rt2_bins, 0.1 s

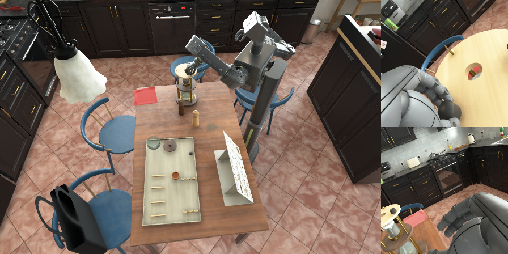R 301 -343 448, 8 86 -50, 100 -9 0, 27, tips 13 20 105, 18 59 106, 3 59 106, -11 60 102, -23 61 92. L 461 102 350, -1 1 -100, -82 -57 0, 17, tips 14 -25 104, 20 -56 105, 5 -55 104, -9 -34 53, -18 -33 48. Base. Camera -268 1220 1516, 32 -49 -81, -84 -55 0

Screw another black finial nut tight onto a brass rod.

0 128 128 128 128 128 128 169 128 128 128 128 128 128 128 128 128 128 128 128 128 128 128 128 128 128 128 128 87 248 128 129 129 128 128 128 128 128 128 128 128 127 128 128 127 128 128 128
